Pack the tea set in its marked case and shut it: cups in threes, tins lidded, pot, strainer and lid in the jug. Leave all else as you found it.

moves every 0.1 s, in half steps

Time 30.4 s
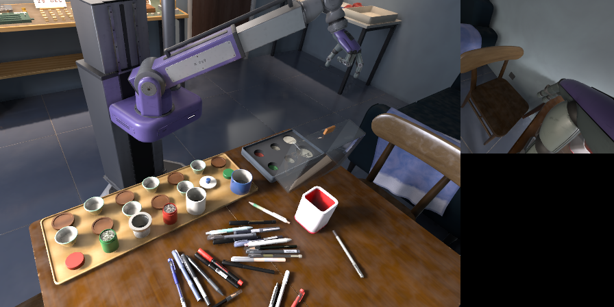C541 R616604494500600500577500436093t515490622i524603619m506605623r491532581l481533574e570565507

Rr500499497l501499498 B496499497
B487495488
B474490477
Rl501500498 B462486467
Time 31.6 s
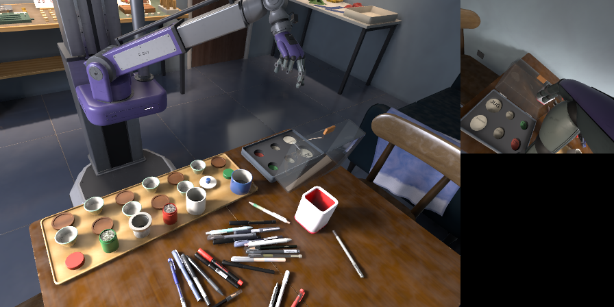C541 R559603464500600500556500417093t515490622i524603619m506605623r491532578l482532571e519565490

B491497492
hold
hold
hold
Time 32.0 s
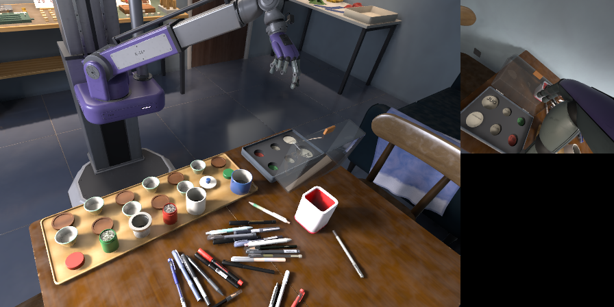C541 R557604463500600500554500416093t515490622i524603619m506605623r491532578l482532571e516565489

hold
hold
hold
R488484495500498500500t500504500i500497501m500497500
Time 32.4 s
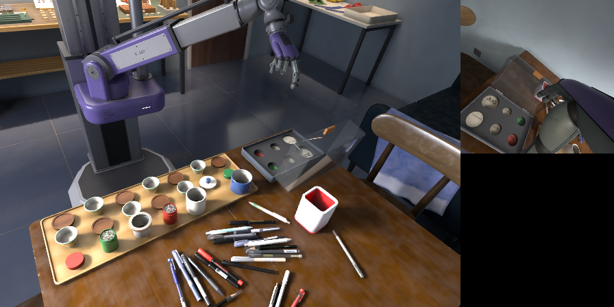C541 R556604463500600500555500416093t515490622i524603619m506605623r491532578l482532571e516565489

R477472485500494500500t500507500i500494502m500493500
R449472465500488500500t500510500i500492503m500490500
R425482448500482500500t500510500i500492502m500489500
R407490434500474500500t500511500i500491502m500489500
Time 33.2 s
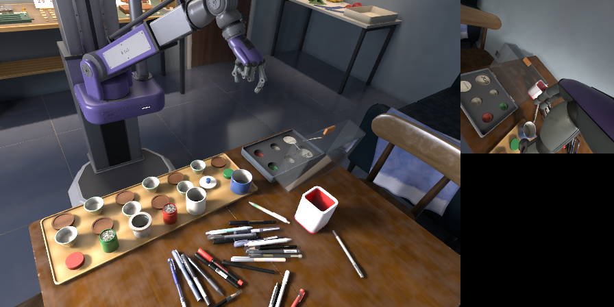C541 R526601441500600500579500439063t515507622i524585623m506586623r491532578l482532571e483564466

R432586453500460500500t500502500
R448608463500460500500i500498500m500498500
R462618472500460500500t500509499i499494500m500494499r500499497l501500498
R473622482500460500500t500501500i500501500m501500500r500500499l501500500
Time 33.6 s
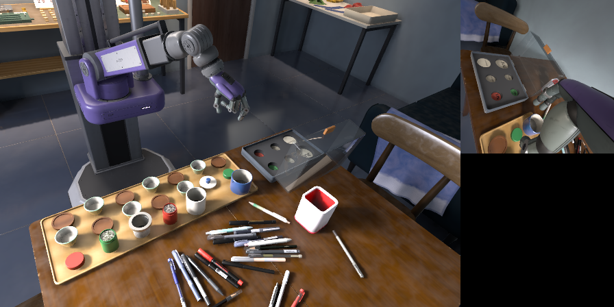C541 R515623433500600500594500465057t515511622i524583623m506583623r491531578l482532570e469584453

R478624486500460500500i500502500m500502500
R484626490500464500500r500500501
R489624492500468500500
R494612496498474501500
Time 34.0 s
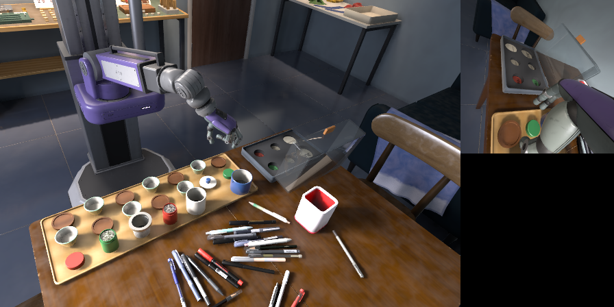C541 R511651430500600500600500492060t515510622i524585623m506585623r491531578l482532570e466607446

R495598498498478501500
R496572500500486500500
R496546500500492500500
R497520499
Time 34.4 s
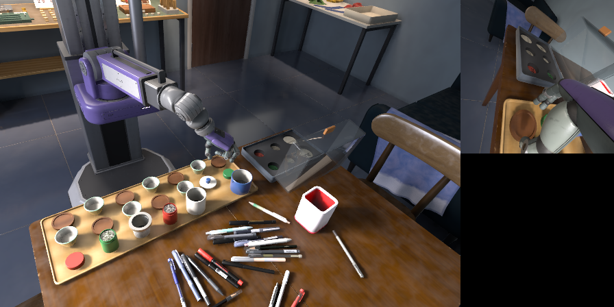C541 R511668430500600500600500504060t515510622i524585623m506585623r491531578l482532571e465620443

R497506499
hold
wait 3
R498496501
hold
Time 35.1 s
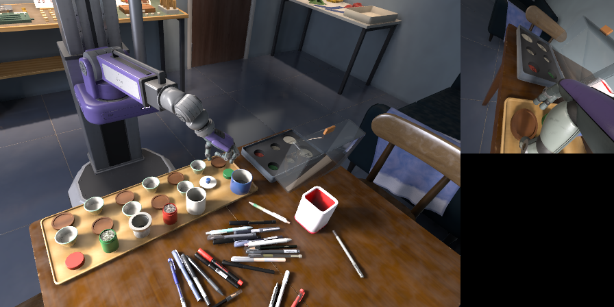C541 R511669430500600500600500504060t515510622i524585623m506585623r491531578l482532571e465621443

R497496499
hold
hold
R498500501
R497502504
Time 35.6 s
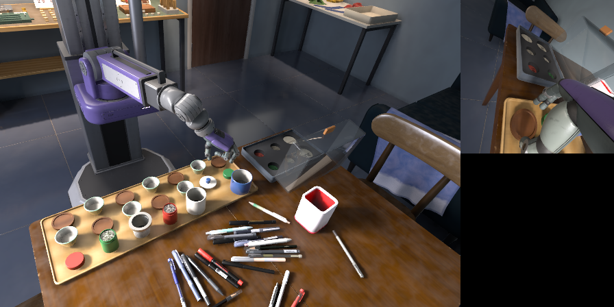C541 R511668430500600500600500504060t515510622i524585623m506585623r491531578l482532571e465621443

R498504505
R499506507
R498508505
R497510504
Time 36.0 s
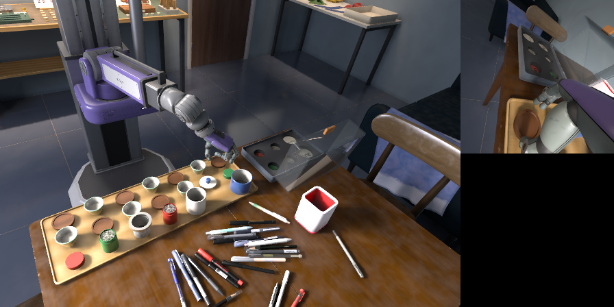C541 R511670431500600500600500504060t515510622i524585623m506585623r491531578l482532571e465622444

R498510501
R500510500
R500508500
R497508499
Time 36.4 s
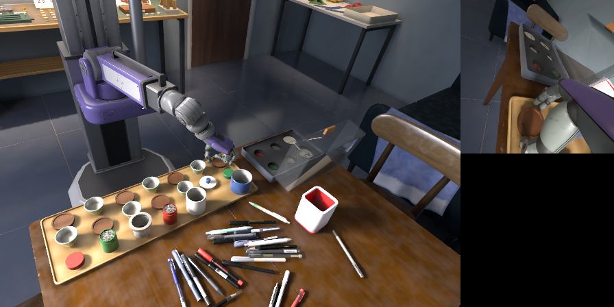C541 R511672431500600500600500504060t515510622i524585623m506585623r491531578l482532571e465624444

R498498501
hold
hold
R497498499
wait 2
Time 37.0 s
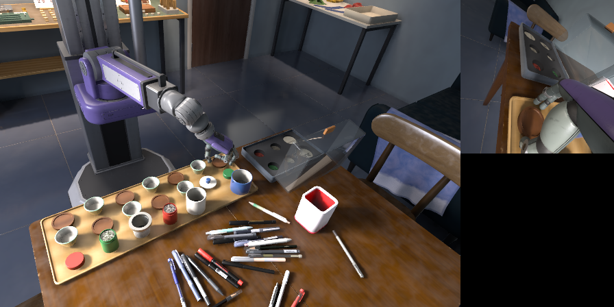C541 R511672431500600500600500504060t515510622i524585623m506585623r491531578l482532571e465624444

R497500499
Rt500503500i500497500m500498500
Rt500506500i500493500m500495500
hold
R498500501t500503500i500494500m500495500
Rt500497500i500499500m500495500
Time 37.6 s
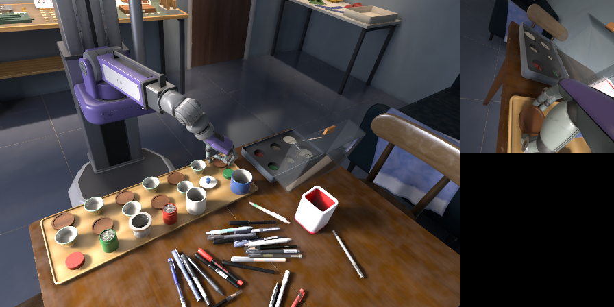C541 R511673431500600500600500504050t515514622i524579623m506579623r491531578l482532571e465624444

Rt500499500i500498500m500499500
Rt500507499i500496500m500498500r500499497l501500499
Rt501513498i499493500m500495499r500499496l501499496
R497496499t501514497i499492499m500494498r500499496l502499496
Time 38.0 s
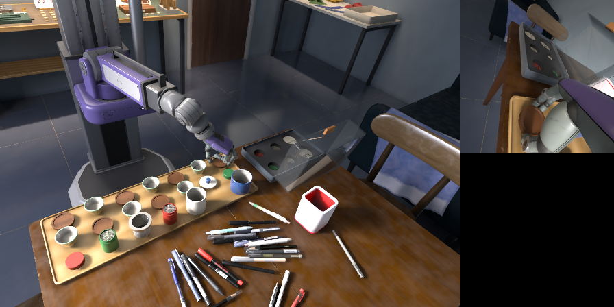C541 R511673432500600500600500504048t515515622i524578623m506578623r492531576l482531568e465624444

R500482500t501514498i499490499m500491498r500499496l502499496
R504466503t501514497i499490499r500499496l502500496
R520456513t501515497r500499496l501499496
R541450524500502500500r500499496l501499496
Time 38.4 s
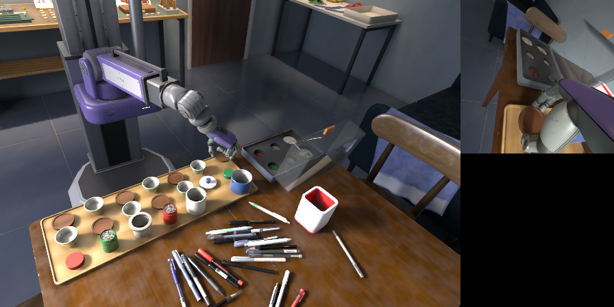C541 R513667433500600500600500504047t515515622i524577623m506577623r492530572l484530563e467619445

R567458541502504499500r500499496l501500496
R587472551501506497500r500499496
R598486559499506498500r500499496
R598494559500506500500r500499496l500500498
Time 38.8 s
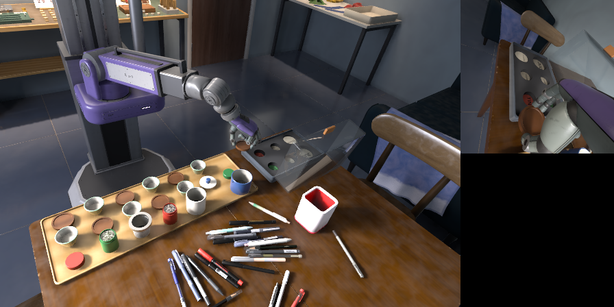C541 R533661444499600500600501500047t515515622i524577623m506577623r492528568l484530559e482614453

R600498558500506500500
R600498558501506497500
R598498559501506497500
R601500560499506498500r500501498l500501500
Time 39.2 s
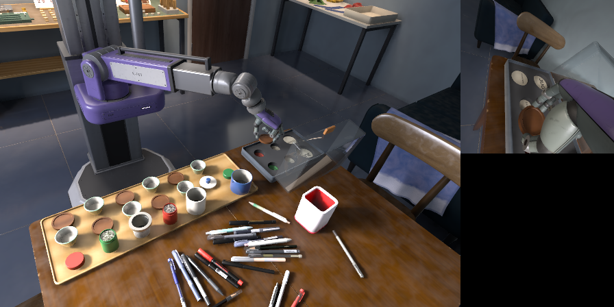C541 R555660457499600500600501495047t515515622i524577623m506577623r492528566l483530557e502614464

R600500558499506498500
R598500559
R586504551501504497500r500501498
R570512541
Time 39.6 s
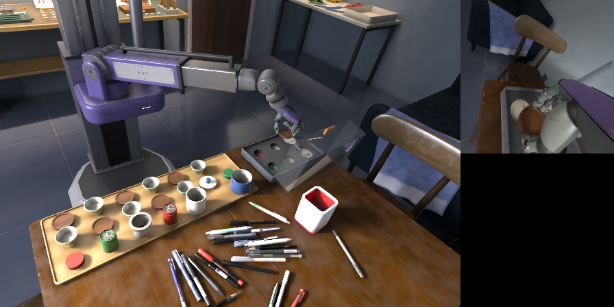C541 R575662469499600500600501492047t515515622i524577623m506577623r492529565l483531557e521614474

R545520527
R522522514
R507514505500502500500
hold
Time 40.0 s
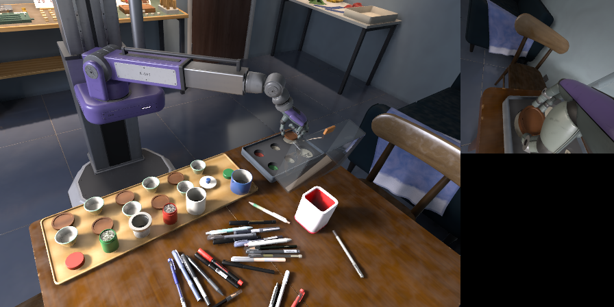C541 R580666472499600500600501491047t515515622i524577623m506577623r492529564l483531557e528618478

R497498499
hold
R497498499
R497502499
R499506498
R499508498
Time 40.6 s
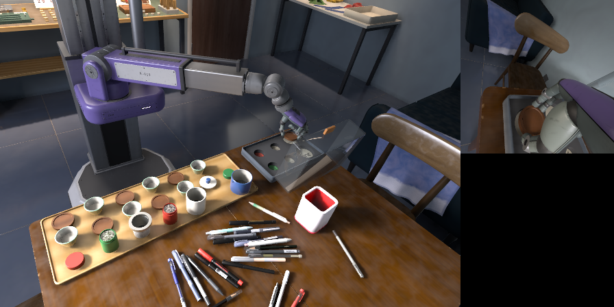C541 R580667471500600500600500491047t515515622i524577623m506577623r492529564l483531557e528618477

R497508499
R497506499
R498506501
R498506501
